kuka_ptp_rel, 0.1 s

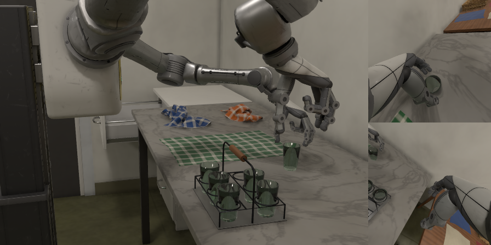R joints 107 108 -110 134 -110 50 -125, 450 -351 1100, 0 1 -100, 100 1 0, 79, tips 11 4 134, 25 99 136, 7 98 135, -11 43 71. L joints 50 40 -52 88 70 -53 12, 707 108 901, -16 -20 -97, -77 64 0, 76, tips 11 -5 134, 26 -97 135, 7 -98 135, -11 -43 71. Torso joints 786. Base. Camera 17 -1043 1319, 26 93 -26, 96 -27 0

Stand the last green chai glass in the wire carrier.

R: GRIP(78.9)
L: PTP_REL {A1 -0.32, A2 -0.26, A3 -0.14, A4 -0.51, A5 -0.09, A6 0.43, A7 -0.46}
L: GRIP(71.4)
L: SET_thumb({thumb_x 0.1, thumb_y -3.4, thumb_z 0.0})
